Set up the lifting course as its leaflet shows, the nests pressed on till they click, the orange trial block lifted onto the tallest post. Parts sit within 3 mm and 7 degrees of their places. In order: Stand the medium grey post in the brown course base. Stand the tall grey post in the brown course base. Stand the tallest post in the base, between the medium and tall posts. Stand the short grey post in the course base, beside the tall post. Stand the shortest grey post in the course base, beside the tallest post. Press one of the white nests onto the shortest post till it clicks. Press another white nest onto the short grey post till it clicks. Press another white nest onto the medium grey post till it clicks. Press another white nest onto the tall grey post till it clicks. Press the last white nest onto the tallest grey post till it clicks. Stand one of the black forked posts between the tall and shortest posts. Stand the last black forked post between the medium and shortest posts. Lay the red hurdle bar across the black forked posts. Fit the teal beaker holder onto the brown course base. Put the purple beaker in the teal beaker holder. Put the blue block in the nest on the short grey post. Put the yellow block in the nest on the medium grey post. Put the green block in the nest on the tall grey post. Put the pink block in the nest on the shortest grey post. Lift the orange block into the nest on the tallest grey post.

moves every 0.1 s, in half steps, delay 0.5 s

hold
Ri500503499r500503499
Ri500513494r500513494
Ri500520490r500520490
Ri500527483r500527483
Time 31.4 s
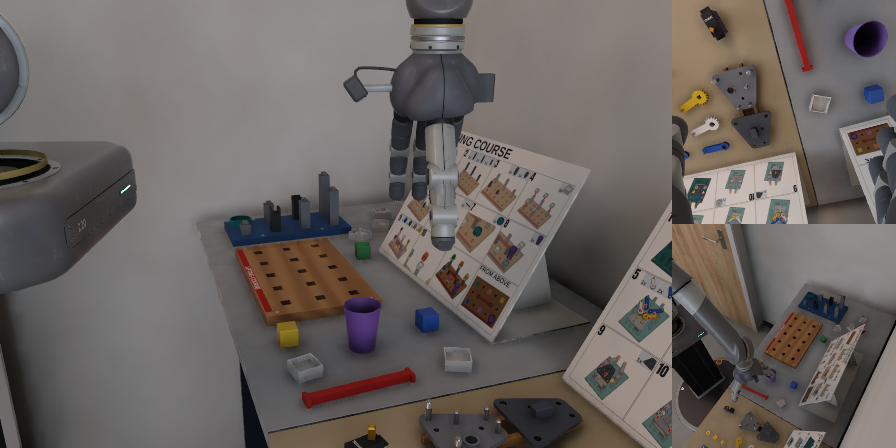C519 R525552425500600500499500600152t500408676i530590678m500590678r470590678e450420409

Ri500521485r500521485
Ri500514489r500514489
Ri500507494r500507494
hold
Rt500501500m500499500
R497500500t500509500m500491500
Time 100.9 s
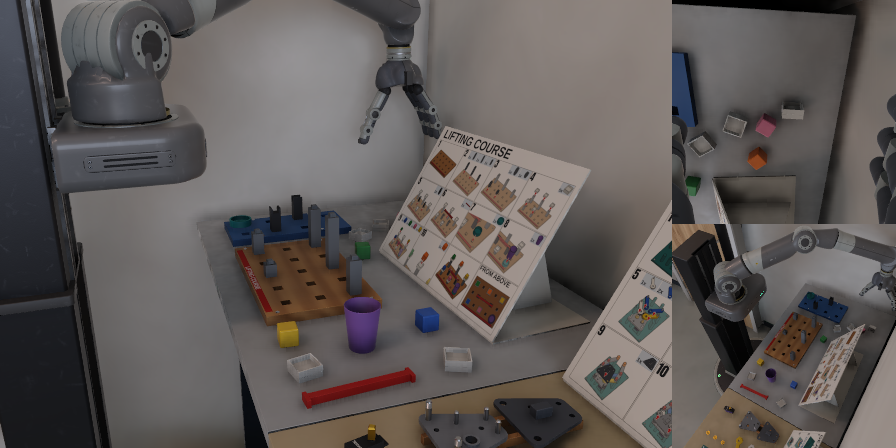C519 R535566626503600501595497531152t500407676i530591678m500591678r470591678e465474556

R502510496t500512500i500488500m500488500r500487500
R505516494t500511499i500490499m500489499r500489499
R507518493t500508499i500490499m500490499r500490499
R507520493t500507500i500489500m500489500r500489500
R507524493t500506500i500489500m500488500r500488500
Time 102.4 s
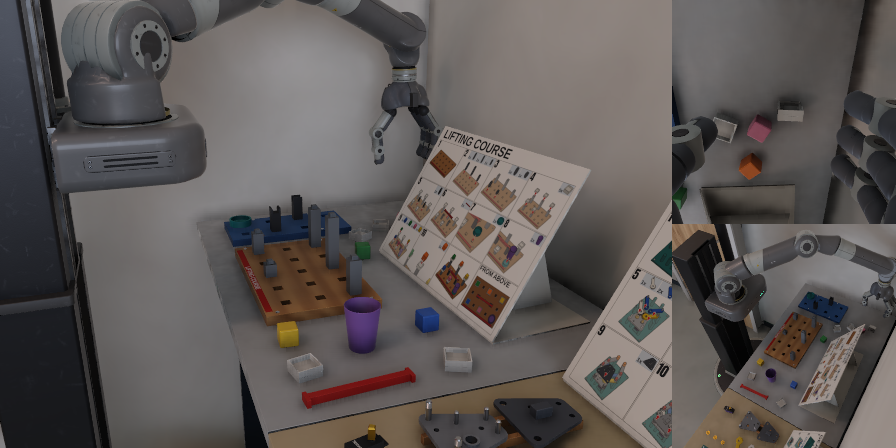C519 R538579622504600501595496531096t500434676i530554678m500553678r470553678e467479557

R509534491t500512500
R507530491t500512500m500498500
R507528491t500503499i500497499m500497499r500497499
R507524493t500511498i500493499m500493499r500493499
R507520495t500503500i500499500m500499500r500499500
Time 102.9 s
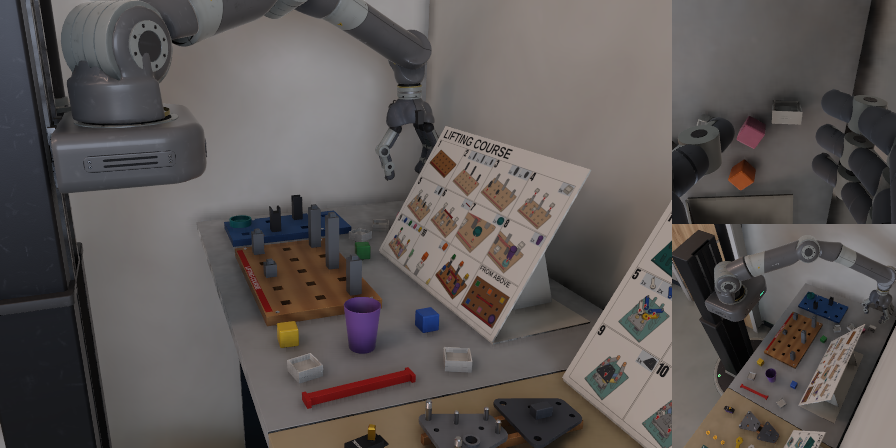C519 R542589619504600501595496531065t500448676i530537678m500537678r470537678e470484556

R505518494t500511498i500496499m500496499r500496499
R502516496t500499501i500503501m500503501r500503501
R502510498
R502504500
R500502500i500502500
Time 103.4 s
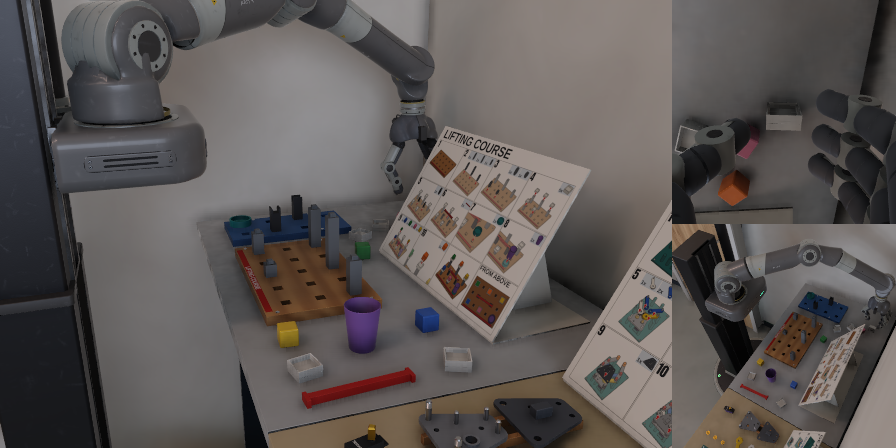C519 R544597616504600502595495530048t500461675i530533678m500532677r470532677e472488556

Rr500501500
hold
R500500500
R500512500
R500526502
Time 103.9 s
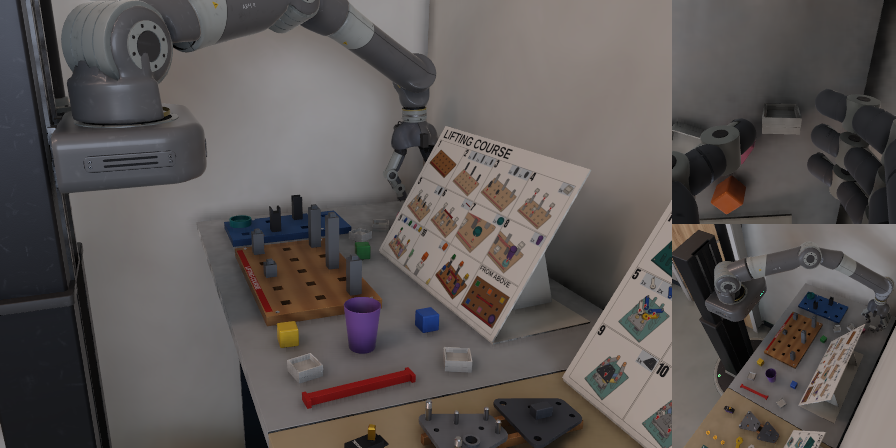C519 R545601616505600502595495530046t500464676i530533678m500533678r470533678e473490556

R500534502500502500500
R500534500
R500532500
R502528500
R502518500
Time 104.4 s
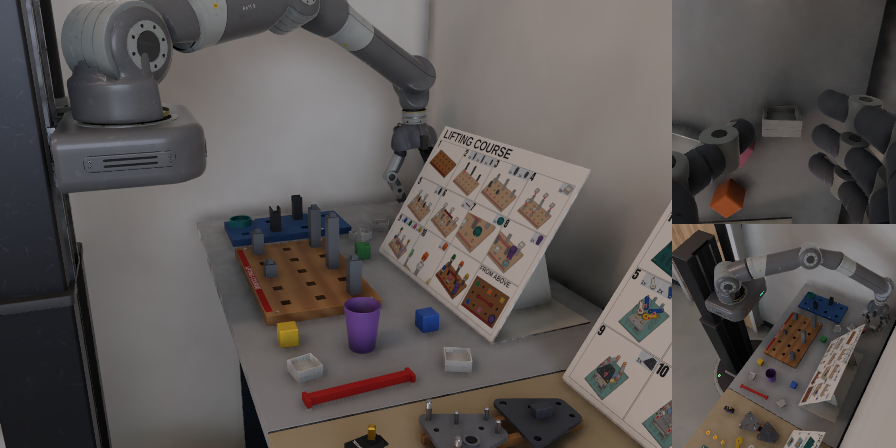C519 R544603616505600502595495530047t500464676i530534678m500534678r470534678e473491556

hold
hold
Rt500505500i500495500m500495500r500495500
R500502500
Rt500505500i500495500m500494500r500495500
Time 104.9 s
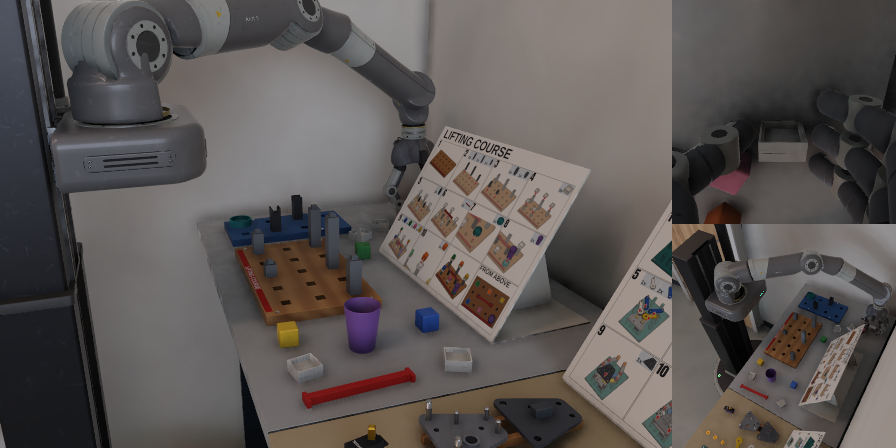C519 R545611616504600501596495529047t500464676i530534678m500534678r470534678e475498556

Rt500501500i500499500m500499500r500499500
Rt500507498i500496499m500496499r500496499
Rt500514496i500492498m500492498r500492498
Rt500519494i500490497m500490497r500490497
Rt500514495i500493498r500493498
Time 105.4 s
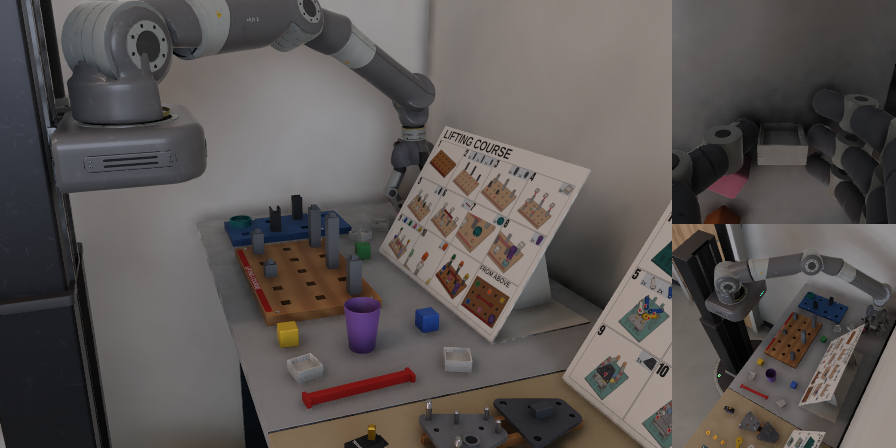C519 R545612616505600502596495529039t500467676i530530678m500530678r470530678e475499556

R500498500t500509498i500497500m500489498r500497500
R498486498t500503500i500501501m500489498r500501501
R498470498t500501500i500503501m500490498r500503501
R498460500t500501500i500504501m500491498r500504501
R498464500498500500500t500500501m500493498
